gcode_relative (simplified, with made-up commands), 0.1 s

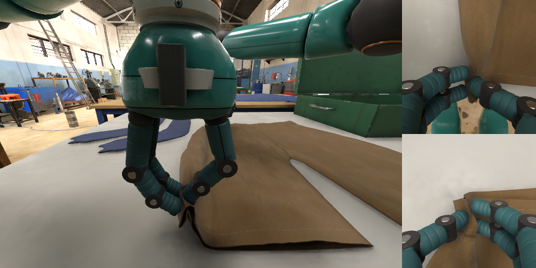R 734 -80 50, 42 -11 -90, 0 -99 12, 1, tips 0 -8 142, 12 9 144, -12 10 144. L 310 20 56, 0 2 -100, 1 -100 -2, 0, tips 0 7 142, 12 -7 144, -12 -7 144. Base. Head 0 20. Camera 186 0 170, 94 0 -34, 0 -100 0

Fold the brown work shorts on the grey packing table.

T1 G91 G1 X-0.2 Y-4.0 Z6.9 A1.5 B0.0 C0.0 S0.0
T1 M100 (index) 0.0 -1.0 -0.5
T2 G91 G1 X0.5 Y-3.9 Z9.1
